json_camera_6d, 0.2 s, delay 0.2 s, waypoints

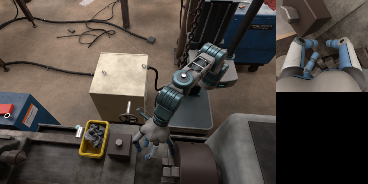R 37 237 715, -27 82 51, 96 20 19, 121, tips 0 -31 157, 30 0 158, 0 109 149, -30 0 157. Camera 1773, -3 -55 -83
{"arm": {"position": [0.037, 0.237, 0.715], "rotation": [-0.059, -0.543, 0.838, 0.961, 0.195, 0.194], "gripper": 0.121, "thumb": [0.000, -0.031, 0.157], "index": [0.030, 0.000, 0.158], "middle": [0.000, 0.109, 0.149], "ring": [-0.030, 0.000, 0.157]}}

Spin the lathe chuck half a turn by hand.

{"arm": {"position": [0.039, 0.281, 0.729], "rotation": [-0.196, -0.596, 0.779, 0.949, 0.084, 0.303], "gripper": 0.128, "thumb": [0.000, -0.031, 0.157], "index": [0.030, 0.000, 0.157], "middle": [0.000, 0.118, 0.143], "ring": [-0.031, 0.000, 0.157]}}
